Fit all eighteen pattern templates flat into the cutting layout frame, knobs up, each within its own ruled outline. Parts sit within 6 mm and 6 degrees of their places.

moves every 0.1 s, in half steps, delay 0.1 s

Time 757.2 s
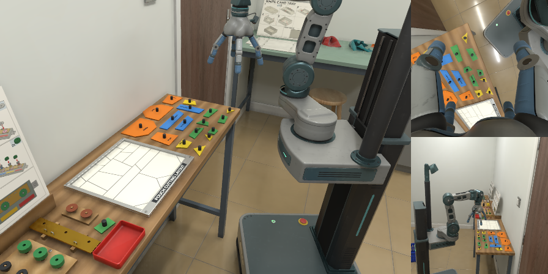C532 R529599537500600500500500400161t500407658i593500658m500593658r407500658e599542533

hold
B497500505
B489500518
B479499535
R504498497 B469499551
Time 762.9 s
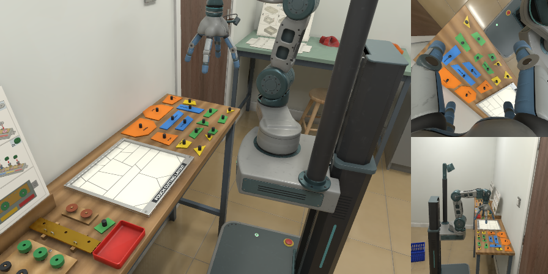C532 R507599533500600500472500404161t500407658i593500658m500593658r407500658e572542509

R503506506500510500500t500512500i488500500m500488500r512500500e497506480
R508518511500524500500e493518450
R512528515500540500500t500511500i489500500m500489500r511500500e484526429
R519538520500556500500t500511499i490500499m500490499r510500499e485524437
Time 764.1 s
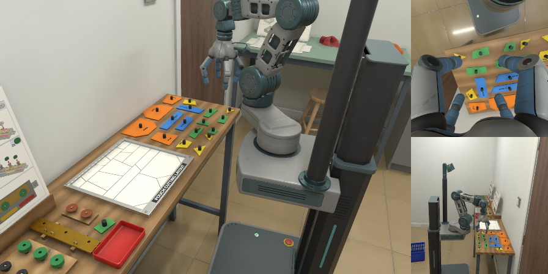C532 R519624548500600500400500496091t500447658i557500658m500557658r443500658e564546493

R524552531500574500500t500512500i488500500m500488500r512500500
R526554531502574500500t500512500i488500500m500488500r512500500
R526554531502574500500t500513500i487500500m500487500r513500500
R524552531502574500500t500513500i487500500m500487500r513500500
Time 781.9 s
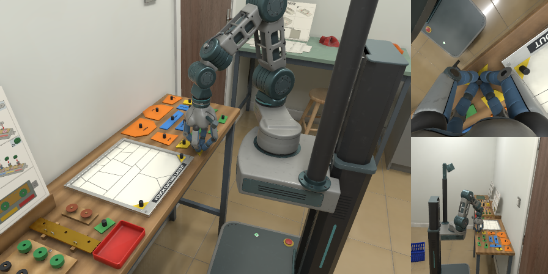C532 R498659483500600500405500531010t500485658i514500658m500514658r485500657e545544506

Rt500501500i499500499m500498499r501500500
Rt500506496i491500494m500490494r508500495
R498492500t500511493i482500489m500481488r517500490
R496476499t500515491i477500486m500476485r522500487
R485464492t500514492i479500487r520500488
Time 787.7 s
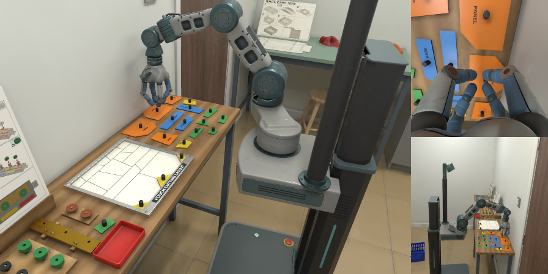C532 R452647552500600499460501592021t500480658i520500658m500520657r479500658e516559530

R496500519502504502500
hold
hold
hold
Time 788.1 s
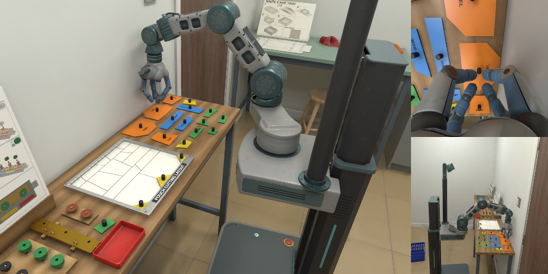C532 R451647556500600500463500593021t500480658i520500658m500520657r479500658e515559530

hold
hold
R500516500
R500534498
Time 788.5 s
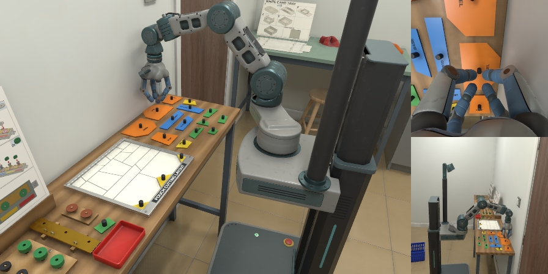C532 R451648556500600500463500593021t500480658i520500658m500520657r479500658e515560530

R500546498
R500546500t500505500i495500500m500495500r506500500
R500536500
R500522500t500505500i495500500m500495500
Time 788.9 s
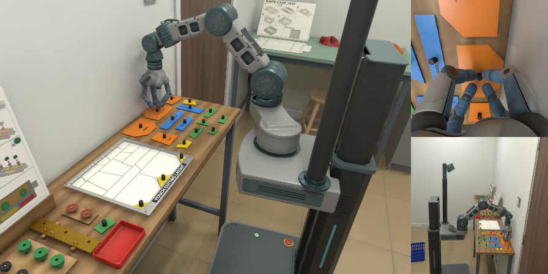C532 R451657555500600500463500593018t500482658i519500658m500519658r482500658e513562531

R500510500t500505500i495500500m500495500r506500500
Rt500505500i495500500m500495500r506500500
Rt500501500i495500500m500497500r501500500
Rt500505496i492500495m500492495r508500495
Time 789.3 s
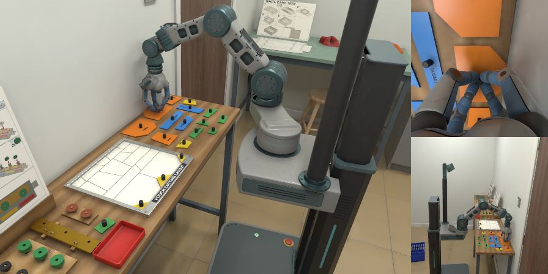C532 R451658555500600500463499593009t500486658i514500659m500514659r486500659e512563531

Rt500511493i484500490m500483490r517500489
R500494500t500514492i481500488m500480488r521500487
R500476498t500510495i485500491m500485491r516500491
R500462488500492500500
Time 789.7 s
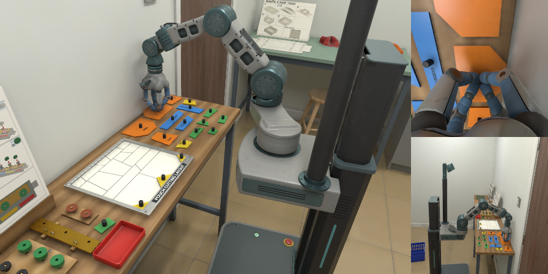C532 R451657555500600500463500593007t500487657i513500657m500513657r487500657e513562531

R500458472500480500500
R500464443500460498500t500511494i483500490m500483490r518500490e517486474
R500474413500438498500t500512493i481500488m500481488r520500488
R501484391500422500500t500514492i479500487m500479487r522500486
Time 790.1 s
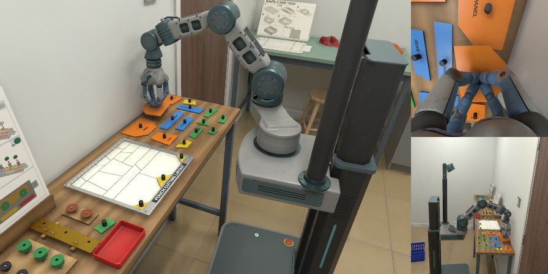C532 R451650544500600500439500579007t500488657i513500657m500513657r487500657e516558526

R502494379500414500500
R503498374500410498500
R503500374498410498500
R501500373498410500500
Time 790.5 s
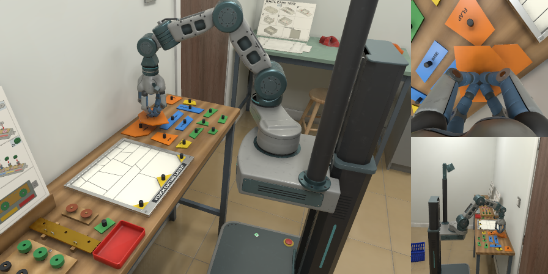C532 R451649519500600500404500527006t500488657i513500657m500513657r487500657e518555515

R501500375500410500500
R501498373500410500500e492500453
R503500374500410498500e490504453
R503500374498410498500e486502454
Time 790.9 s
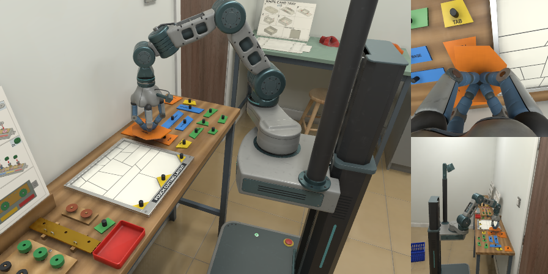C532 R452649492500600501407500463006t500488657i513500657m500513657r487500657e516554505

R501500373498410500500e481504450
R501498373500410500500e481508446
R503498374500408500500
R503500374500408500500
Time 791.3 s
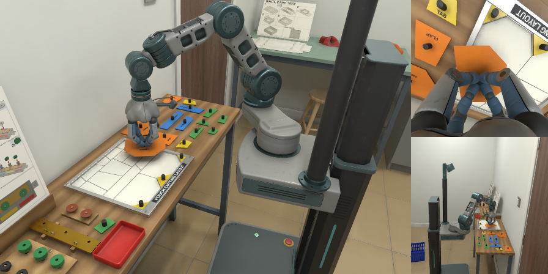C532 R452649462500600500458500409006t500488657i513500657m500513657r487500657e512555494

R501500375498410500500
R501500377498412500500
R503502385500416500500
R501508403500430500500
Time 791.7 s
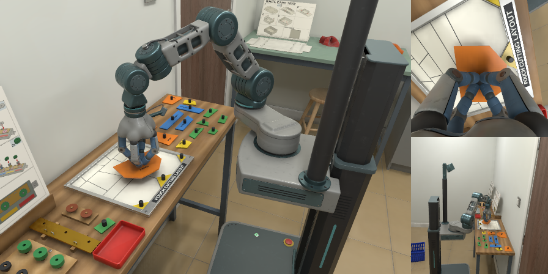C532 R452649440500600500512500401006t500488657i513500657m500513657r487500657e505558481

R501518429500450500500
R501524460498470500500
R502526484
R499520496
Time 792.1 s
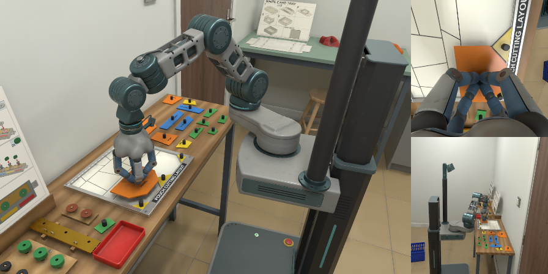C532 R452653429501600500537500407006t500488657i513500657m500513657r487500657e502561474

R500510500
R500502500500500502500
hold
hold
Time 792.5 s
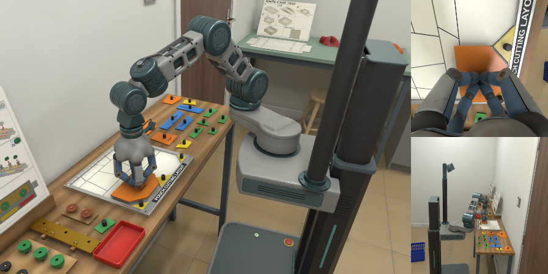C532 R452655429500600500537500407006t500488657i513500657m500513657r487500657e502561474

R504500497
R505500495500498500500
R505502495
R502504498
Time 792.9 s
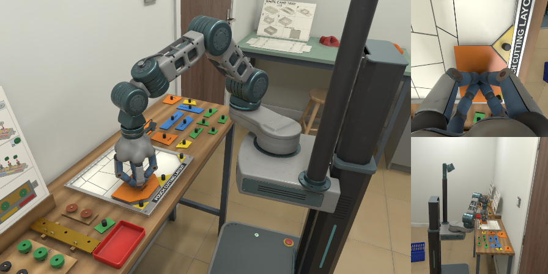C532 R453655429500600500538500407006t500488657i513500657m500513657r487500657e502561473

R500508500
R502510500
R503508496
R507504491t500510495i484500491m500484491r517500490
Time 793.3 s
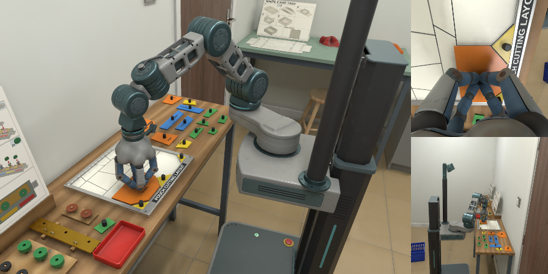C532 R453657428500600500537500407006t500488657i513500657m500513657r487500657e502562473

R505502493t500503498i494500497m500494497r506500497
Rt500499500i501500500m500501500r499500500
R500498498t500497500i503500500m500503500r497500500
R500496498t500495500i505500500m500505500r495500500
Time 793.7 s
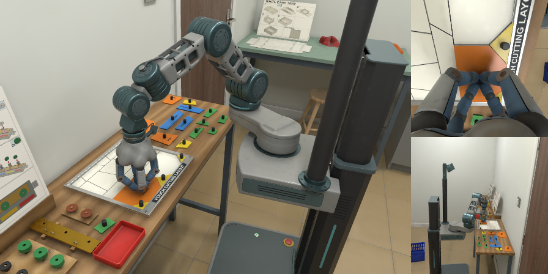C532 R454657427500600500537500407010t500485657i515500657m500515657r485500658e502562472

Rt500494500i506500500m500506500r494500500
R500498500t500494500
Rt500497500
hold
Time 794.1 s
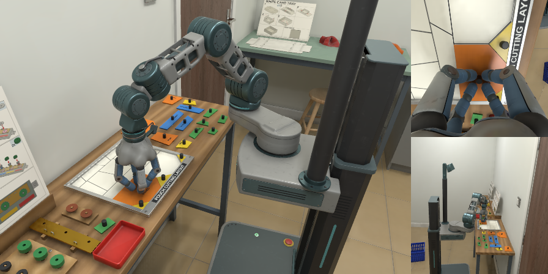C532 R454657427500600500538500407023t500479657i520500657m500520657r480500658e502562472

hold
R500484502e504504503
R499470506500502500500
R499462522500510500500
R493464539500520500500
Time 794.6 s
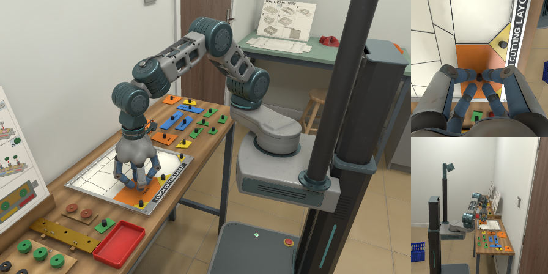C532 R454653428500600500536500407023t500479657i521500657m500521657r479500658e504561474

R487470570500534498500
R483480599500548498500
R480490618500556500500
R480496622500560500500
